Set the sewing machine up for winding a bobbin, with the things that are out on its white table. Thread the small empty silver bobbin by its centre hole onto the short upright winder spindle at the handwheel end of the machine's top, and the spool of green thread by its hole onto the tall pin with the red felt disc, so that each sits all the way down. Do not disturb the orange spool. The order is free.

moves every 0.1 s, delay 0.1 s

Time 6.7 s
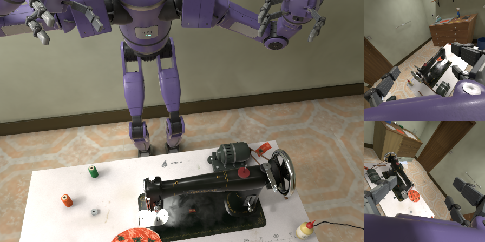C551 R438606404561531427438461432128e334637456 L571620423450527417417511554128e599682506

hold
R500503499 L500504500
R500511499e498507504 L500511499e501506508
R500520499501500500500e496511511 L500519498501500500500e502512512
R500524500e493509520 L500524500e501517511
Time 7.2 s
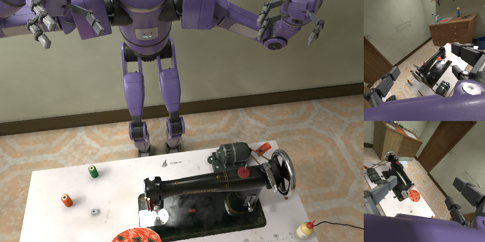C551 R438610403560531427438461432128e333639457 L571624422450527418416511554128e599683508

R501515503497499499500e492503528 L500523501e500519509
R501510505496499499500e493500530 L500521501e500519507
R500519499501500501500e497503518 L500516501499500500500e501515505
R499520495e500508503 L500509501e503510503
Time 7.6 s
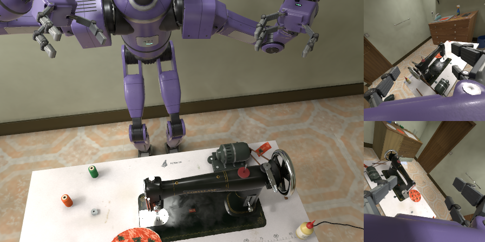C551 R438617405561529426438459433128e330642468 L571634422450527418416511554128e599691512

R499509497502500500500 Le503503502
hold
hold
hold
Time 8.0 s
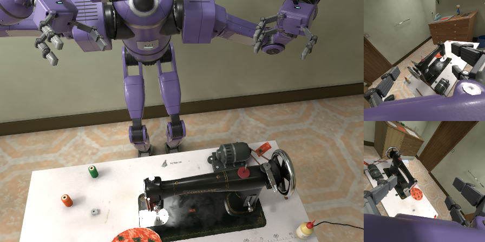C551 R438621404561531427438461432128e330644468 L571635423450527417417511554128e600693513

hold
L496503497500502500460
L491505494501504499460
L483508489502507499460
